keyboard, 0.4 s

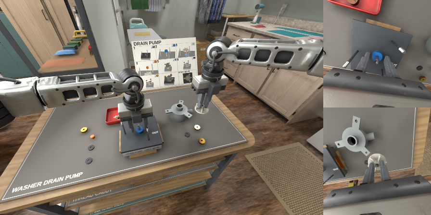R 167 325 382, 0 100 0, 97 0 25, 17. L -90 392 315, 0 100 0, 97 0 25, 42. Base. Camera 467, 0 67 74, 100 0 0

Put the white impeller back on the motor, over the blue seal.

R> a14 r2 s4 x5 L> a1 r60
